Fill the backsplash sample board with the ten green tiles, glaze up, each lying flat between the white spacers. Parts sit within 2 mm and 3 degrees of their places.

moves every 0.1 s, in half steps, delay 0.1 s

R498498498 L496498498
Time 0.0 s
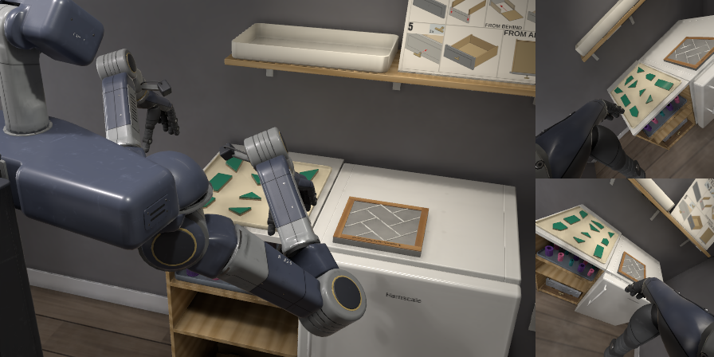C528 R506676548500600500547500588096t515488623i521606624m504606625r487607622l472604602e522669467 L433658609500600500453500412096t515512623i521394624m504394625r487393622l472396602e433655530

L496498500
L496490504502498498500
L494478510506498494500e494500514
L493466518510496490500e489504524
L491454524514494486500e485504532
L489440526518494483500e481502541
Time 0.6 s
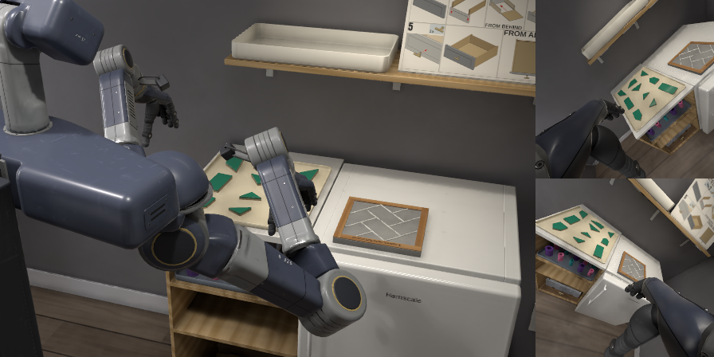C528 R506676548500600500547500588096t515488623i521606624m504606625r487607622l472604602e522669466 L433654612504600504455506411096t515512623i521394624m504394625r487393622l472396602e432655533

R496498500 L487428528519496481500e475502549
L485418528523496481500e470504553
L485410524525498481500e462502559
L484408516525500481500e454502563
L486408508525502481500e446502566
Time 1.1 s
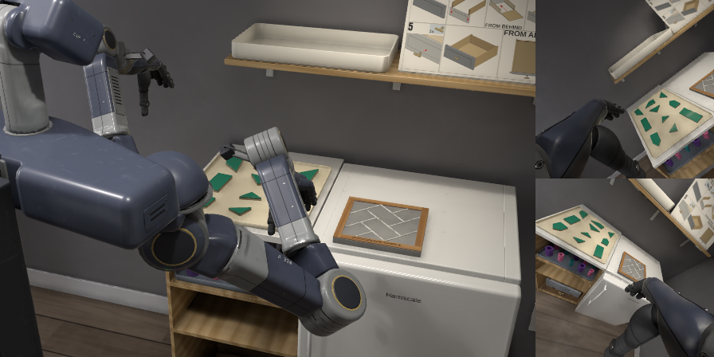C528 R506676548500600500547500588096t515488623i521606624m504606625r487607622l472604602e522669467 L431633620519595524461530413096t515512623i521394624m504394625r487393622l472396602e425655547

L490412500526506485500e438502566
L492422492524510489500e428502564
L496436484520512493500e420500562
L495452480516512498500e412500559
L487470482512510502500e403498553
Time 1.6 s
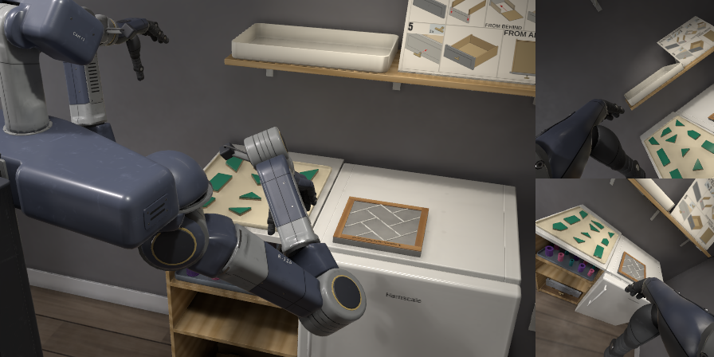C528 R506676548500600500547500588096t515488623i521606624m504606625r487607622l472604602e522669467 L430610621532585543461553425096t515512623i521394624m504394625r487393622l472396602e407655565

L478488485506508506500e395494547
L470504489502506510500e395496537
L464516491498504512500e395496527
L462530491494502514500e389492519
L460542491488500514500e388492509
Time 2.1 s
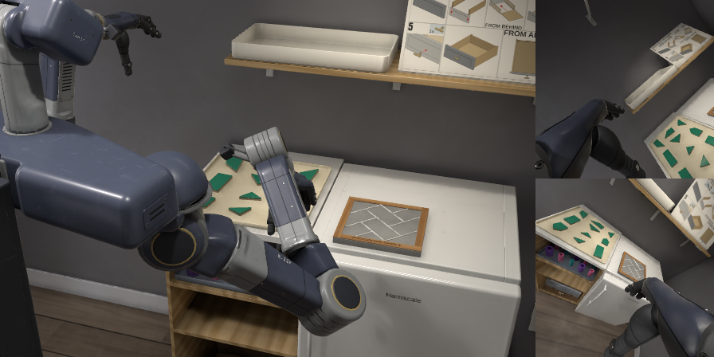C528 R506676548500600500547500588096t515488623i521606624m504606625r487607622l472604602e522669467 L424609617528585545452553430096t515512623i521394624m504394625r487393622l472396602e378653577

L456552491484498514500e394490499
L454558489480498515500e400490493
L452564487476496515500e408490487
L450566487476496515500e415490480
L450564483476494513500e423490476
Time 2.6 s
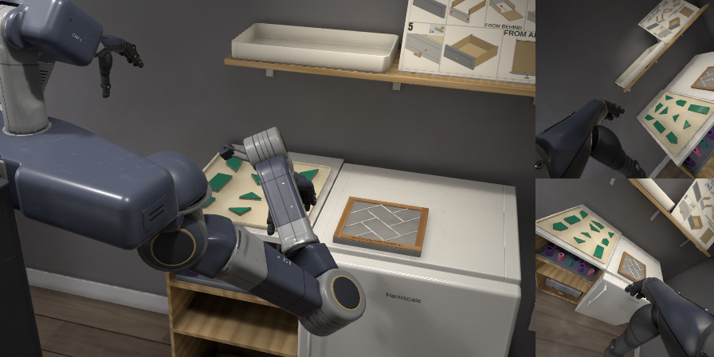C528 R506676548500600500547500588096t515488623i521606624m504606625r487607622l472604602e522669467 L411625615514594532447534422096t515512623i521394624m504394625r487393622l472396602e349651577

L451560481474492509500e429490474
L455554479476492509500e439490474
L459548479478494507500e451492475
L463540481480494505500e457494477
L470532485484494504500e467492481
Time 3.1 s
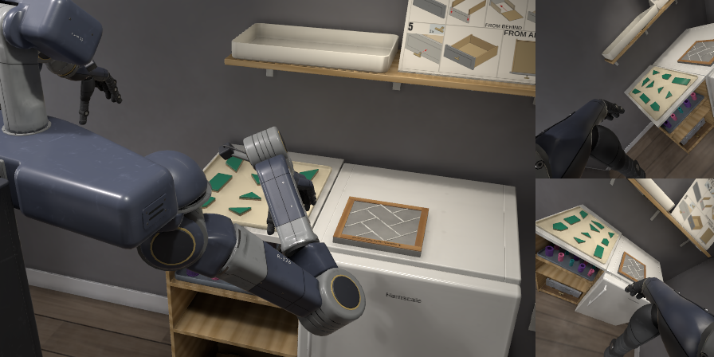C528 R506676548500600500547500588096t515488623i521606624m504606625r487607622l472604602e522669467 L398641609503599510450510414096t515512623i521394624m504394625r487393622l472396602e330649570

L480524487488496504500e478494487
L488516490492496502500e488496492
L494506494e494498496
L498500496
hold
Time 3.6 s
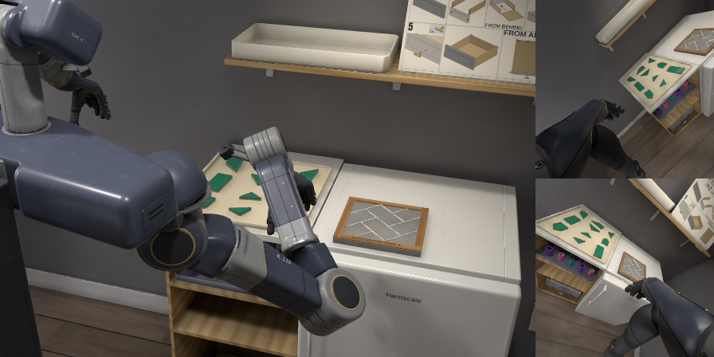C528 R506676548500600500547500588096t515488623i521606624m504606625r487607622l472604602e522669467 L393648607500600500454500411096t515512623i521394624m504394625r487393622l472396602e324648566

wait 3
L498498496
L498496494
hold
hold
L500500498
hold
R500506498e500506500 L500504498e502506502
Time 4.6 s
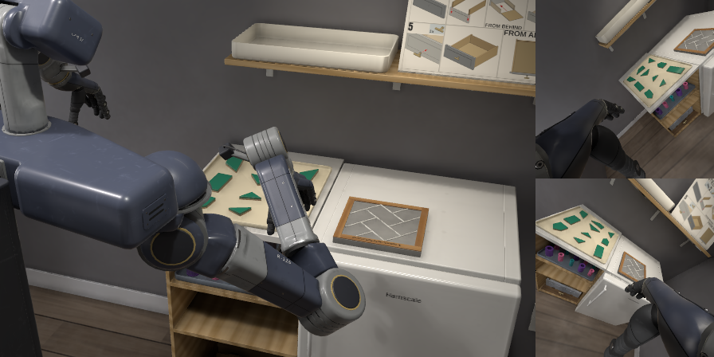C528 R506676548500600500547500588096t515488623i521606624m504606625r487607622l472604602e522669467 L393647606500600500454500411096t515512623i521394624m504394625r487393622l472396602e324648566

R500516498e500518500 L500516498e502516502
R500528496e500530502 L500528498e502528502
R500538498e500540500 L500538498e502540502
R500548498e498546498 L500548498e500548498
R500550498e496548496 L500550496e500550498
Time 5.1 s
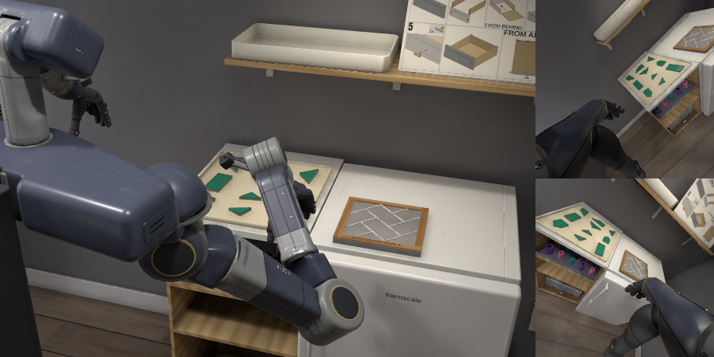C528 R506682548500600500547500588096t515488623i521606624m504606625r487607622l472604602e522675466 L393654606500600500454500411096t515512623i521394624m504394625r487393622l472396602e324654566

R498544498e498544498 L498544496e500544500
R498540498e500540500 L498538498e502538502
R500538498e500540500 L500538498e502538502
R500536498e500538502 L500534498e502536502
R500536498e500538502 L500536498e502536502
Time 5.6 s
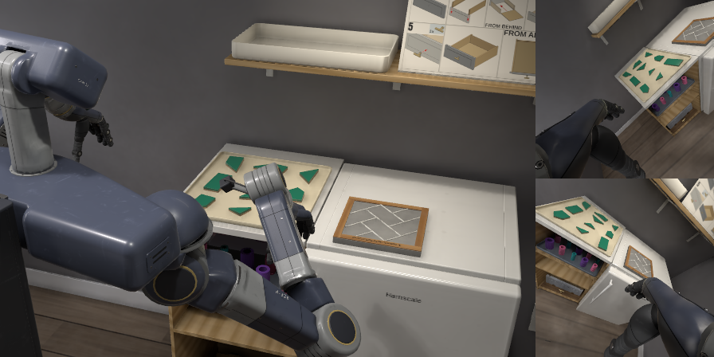C528 R506695548500600500547500588096t515488623i521606624m504606625r487607622l472604602e522688466 L393667606500600500454500411096t515512623i521394624m504394625r487393622l472396602e324666566

R500538498e500538502 L500538498e502538502
R498538496e502538502 L498536496e502538502
R498540496e500540500 L498540496e502542502
R500538498e500540502 L500540498e502540502
R500538498e500540502 L500538498e502538502
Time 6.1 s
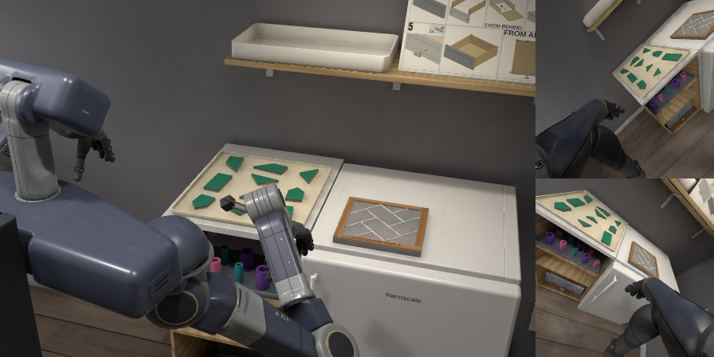C528 R506706548500600500547500588096t515488623i521606624m504606625r487607622l472604602e522699466 L392678606500600500454500411096t515512623i521394624m504394625r487393622l472396602e324678566

R500536498e502538502 L500534498e502536502
R500528498e504532506 L500528498e502530506
R500516498e504520506 L500516498e502518506
hold
hold
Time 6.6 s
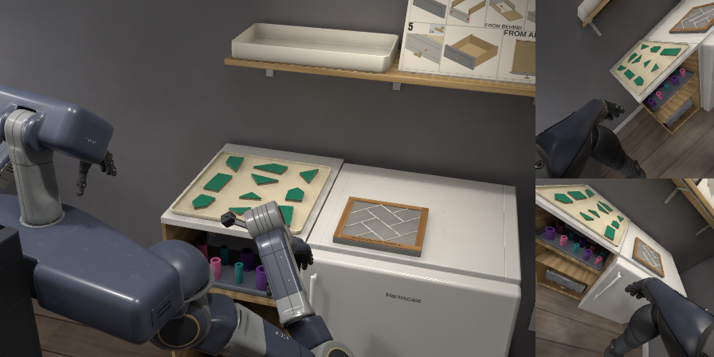C528 R506715548500600500547500588096t515488623i521606624m504606625r487607622l472604602e522708467 L393686606500600500454500411096t515512623i521394624m504394625r487393622l472396602e324686566

hold
hold
hold
B501500499
B506500495
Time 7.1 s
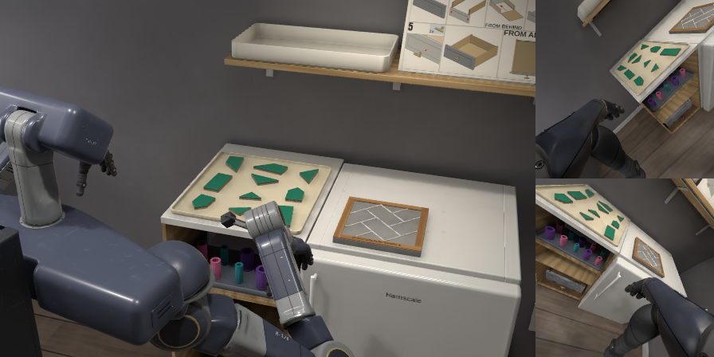C528 R506715548500600500547500588096t515488623i521606624m504606625r487607622l472604602e522708467 L393686606500600500454500411096t515512623i521394624m504394625r487393622l472396602e324686566

B513500489
B521500483
B529500477
B536499472
B541499467
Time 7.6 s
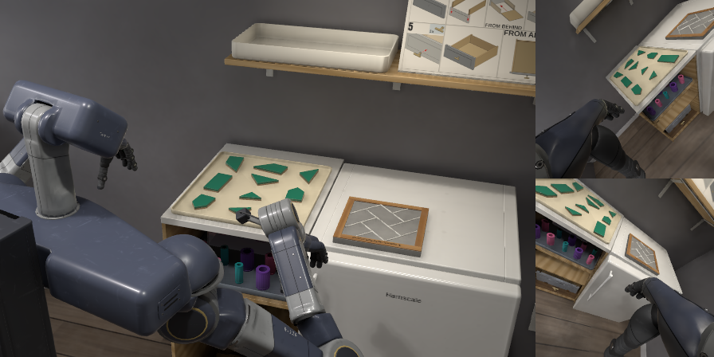C528 R516715551500600500552500585096t515488623i521606624m504606625r487607622l472604602e527708468 L406686616500600500448500414096t515512623i521394624m504394625r487393622l472396602e334686578

B546499463
B551499459
B554498457
B556498455
B558498454
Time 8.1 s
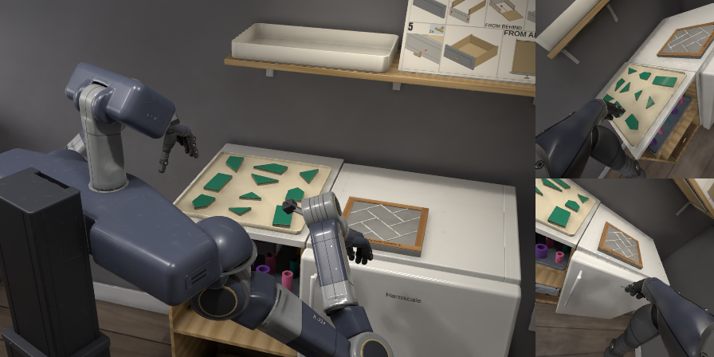C528 R542715557500600500565500576096t515488623i521606624m504606625r487607622l472604602e539708473 L444686638500600500436500423096t515512623i521394624m504394625r487393622l472396602e365686610

B558498453
B556498454
B554498456
B552498459
B548499462
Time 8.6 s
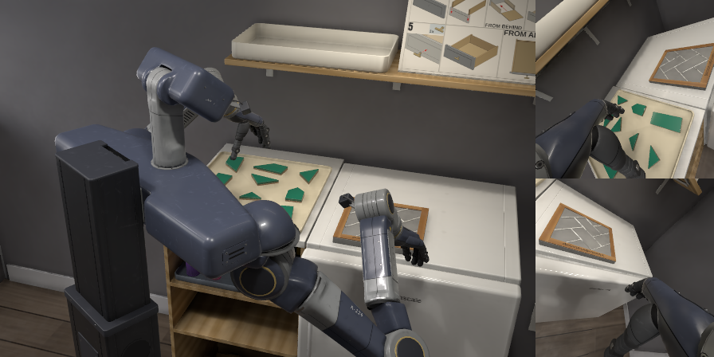C528 R573715557500600500577500564096t515488623i521606624m504606625r487607622l472604602e555708475 L491686654500600500423500436096t515512623i521394624m504394625r487393622l472396602e408686641

B542499466
B536499470
B530500475
B523500481
B515500488
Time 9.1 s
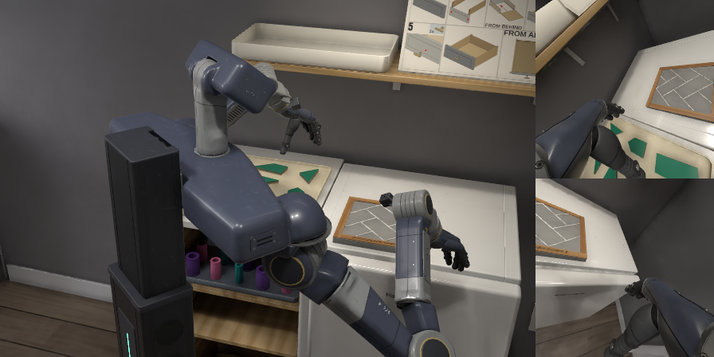C528 R593715555500600500584500554096t515488623i521606624m504606625r487607622l472604602e567708475 L523686661500600500416500445096t515512623i521394624m504394625r487393622l472396602e441686659

B508500494
hold
hold
hold
hold
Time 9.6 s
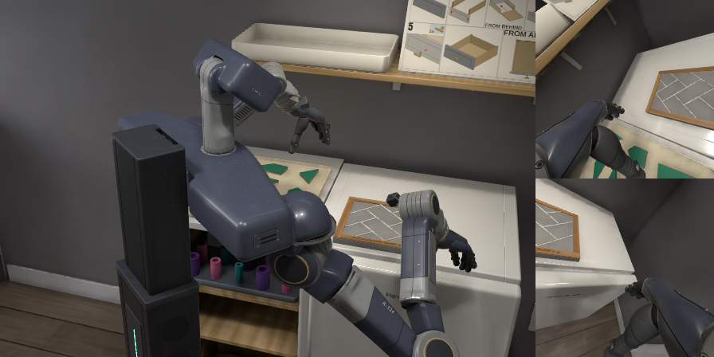C528 R596715554500600500585500553096t515488623i521606624m504606625r487607622l472604602e569708475 L527686661500600500415500447096t515512623i521394624m504394625r487393622l472396602e448686661

hold
Lm500502500
Li498500500m500519499r500511501l500502501
Li496500500m500544485r500542494l502524507
Li495500500m501555462r502563467l506554496
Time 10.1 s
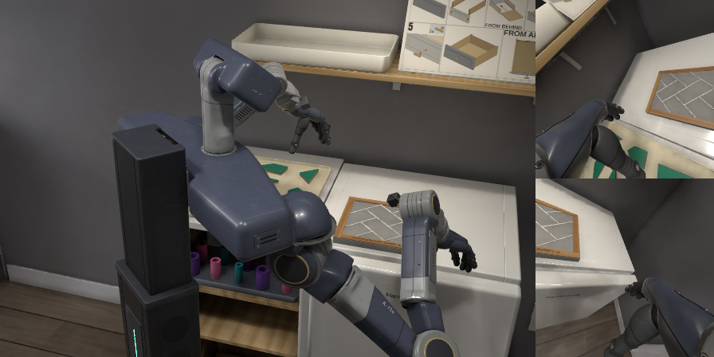C528 R596715554500600500585500553096t515488623i521606624m504606625r487607622l472604602e569708475 L527686661500600500415500447096t515512623i520394624m504407625r487401622l472398603e448686661

L498498498m502540457r503550448l507561468
Li498500500m502517470l505538455
Lm501504488l501511465
Lm500501494l500500486
Lt500499500i500501500m500500495r500499495l500498494
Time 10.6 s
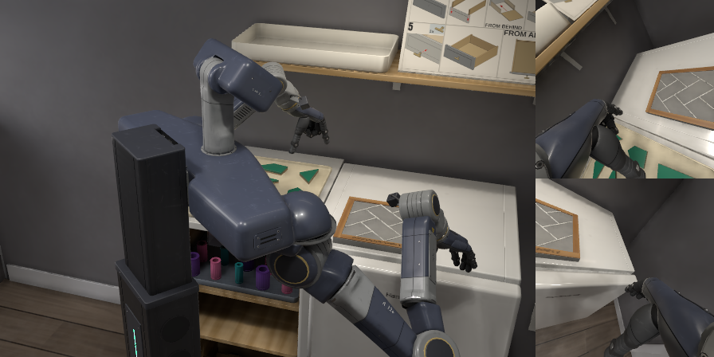C528 R596715554500600500585500553096t515488623i521606624m504606625r487607622l472604602e569708475 L527686661500600500415500447072t515512623i515395624m506457579r490460571l478462564e448686661

R487498476 L492498498500490500500t500491501i500509501e488486502
R472498445 L482498497500474500500t500487501i500512501e470464505
R464498423 L468498493500466500500t500485501i500515501r500500499e456450503
R462500417 L456500493500464500500t500487500i500514500e448444497
R462500419 L444504494500462500500t500487500i500513500e436448492
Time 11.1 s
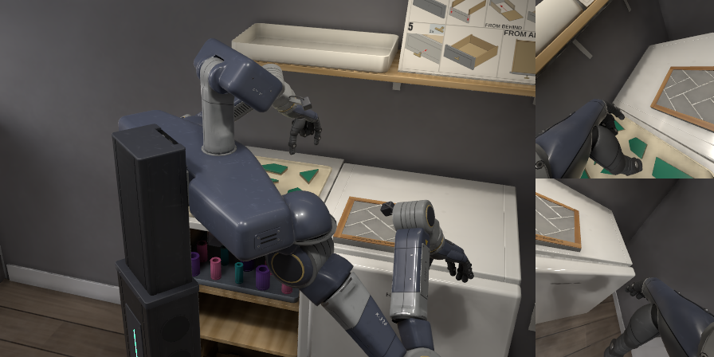C528 R590715542500600500585500553096t515488623i521606624m504606625r487607622l472604602e563711468 L522686661500600500428500431049t515497624i515410625m506456574r490460566l479461560e442680662

R464498423e440510440 L434508494500462500500t500492500i500506500e430448484
R472500445e456494445 L426512494500464500500t500490500i500508500m500500499r500500499l500500499e421446472
R487500474e481490473 L420518492500464500500t500498500i500504500m500500499r499500500l500501500e415448462
L418528492500464500500t500497500m500500501r499500500e427476460
L422538492498464502500t500495499i500506499m500500501r500501500l501500500e443504466
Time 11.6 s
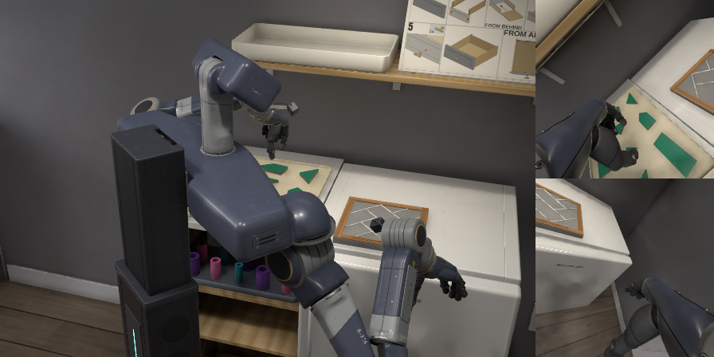C528 R583715528500600500585500553096t515488623i521606624m504606625r487607622l472604602e549714455 L502690659500600501457501410030t515485624i516423625m506456574r490460566l478461560e421665656

Re504500502 L430548494498462502500t501484497i501517497m500500497r500500497l501499498e455518469
L436554494500462500500t500497500i500503500m500500499r501500500l501500500e461526471
L444562494500464500500t499505501i499493501m500500501r500500501e471530475
L454570495500464502500m500500502l500500501e475504479
Re496498498 L466574497500464502500e490486492
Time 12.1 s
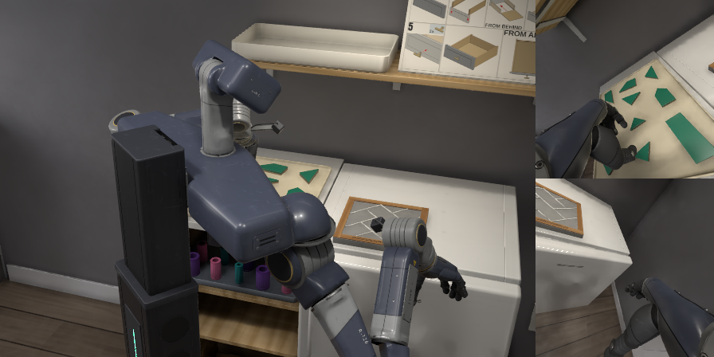C528 R583715528500600500585500553096t515488623i521606624m504606625r487607622l472604602e550714455 L485706658500600500491500400024t515480624i515426625m506457574r490460566l479461560e407670647

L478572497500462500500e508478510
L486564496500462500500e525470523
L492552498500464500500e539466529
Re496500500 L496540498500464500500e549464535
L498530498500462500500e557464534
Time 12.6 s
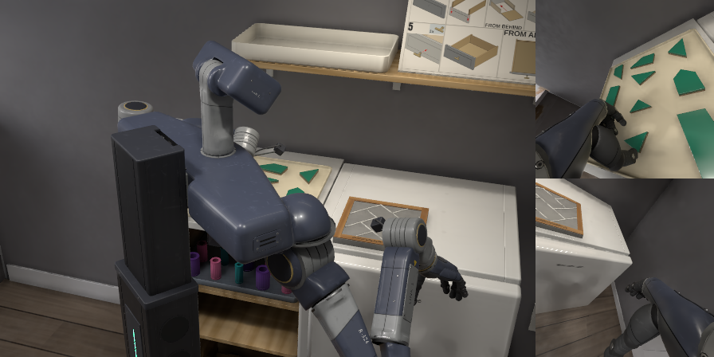C528 R583715528500600500585500553096t515488623i521606624m504606625r487607622l472604602e550714455 L480724658500600500526500403029t514483624i515423625m506457574r490460566l479461560e411664650

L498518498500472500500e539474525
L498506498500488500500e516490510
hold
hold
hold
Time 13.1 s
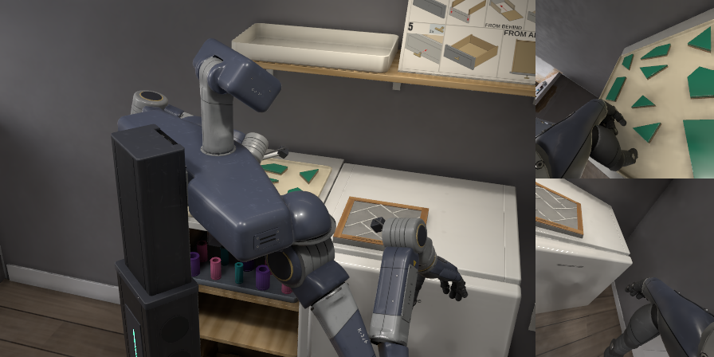C528 R583715528500600500585500553096t515488623i521606624m504606625r487607622l472604602e549714455 L480727657500600500542500409029t514483624i515423625m506457574r490460566l479461560e419659654

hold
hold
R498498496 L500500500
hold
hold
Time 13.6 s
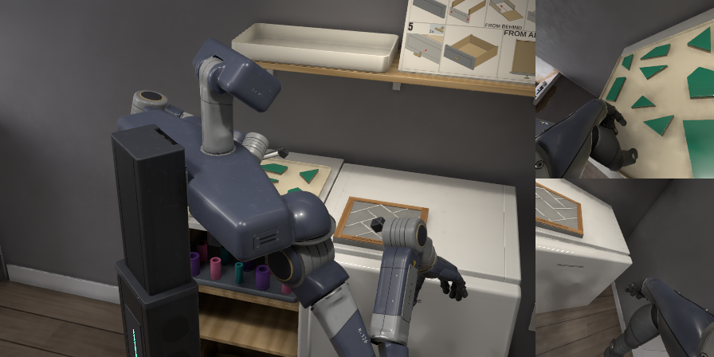C528 R583715528500600500585500553096t515488623i521606624m504606625r487607622l472604602e549713455 L480727658500600500542500409029t514483624i515423625m506457574r490460566l479461560e419659654

L500498500
L506494502e508490504
L514490504500498500500e518478509
L528490509e536474515
L542492517e551484519
L549498519500498500500e551500523
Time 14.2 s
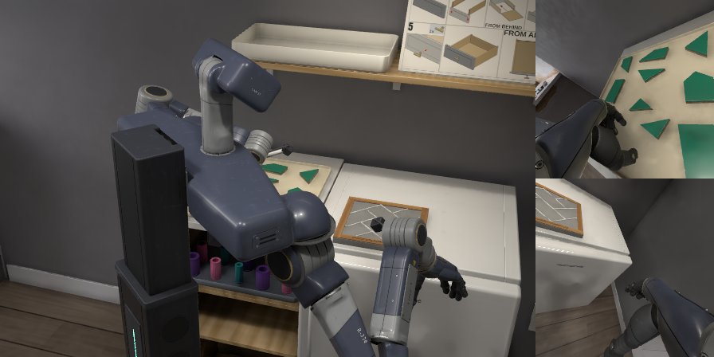C528 R583715528500600500585500553096t515488623i521606624m504606625r487607622l472604602e549713455 L484725659500600500542500409029t514483624i515423625m506457574r490460566l479461560e424655656

L546502517e547508521
L532506513e536506513
L516508508500498500500
L506504502
hold
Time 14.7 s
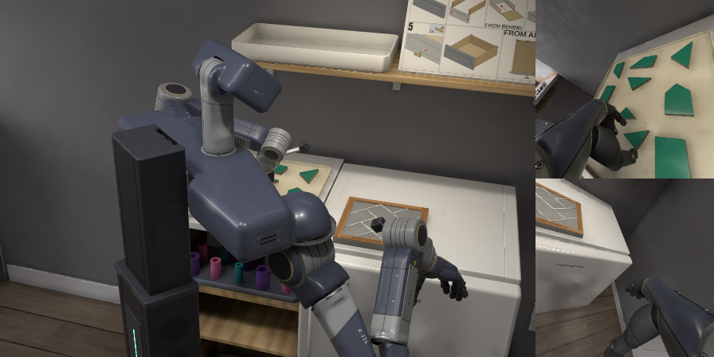C528 R583715528500600500585500553096t515488623i521606624m504606625r487607622l472604602e549714455 L494727663499600500544500410029t514483624i515423625m506457574r490460566l479461560e435656660

hold
hold
L498504500
L496508500502500498500
L496510498
L496510496
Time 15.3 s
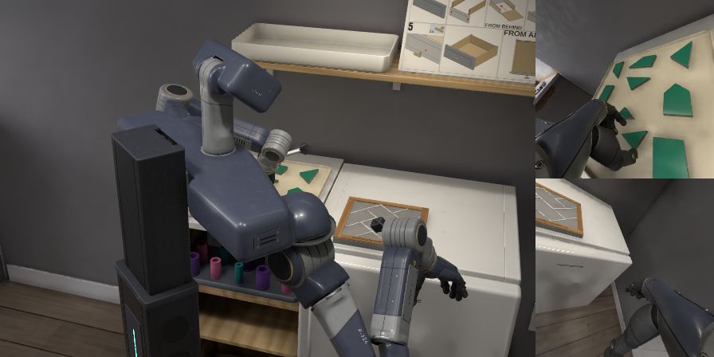C528 R583715528500600500585500553096t515488623i521606624m504606625r487607622l472604602e549713455 L494728664500600500544500410029t514483624i515423625m506457574r490460566l479461560e435657661

L498510498
L498510498
L498510498
L498508500
L498506500
